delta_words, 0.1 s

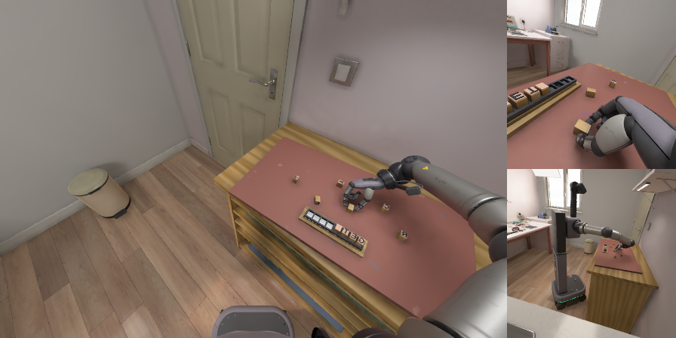R 318 512 300, -30 83 -48, -85 0 53, 8, tips 13 24 104, 13 53 105, 6 36 62, -8 34 55. Base. Head 0 48. Camera 1396, 0 74 67, 100 0 0

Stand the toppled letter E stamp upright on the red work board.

R down 2 near 1 close 4t500505499i500496499m500500499r500500499 B500500500
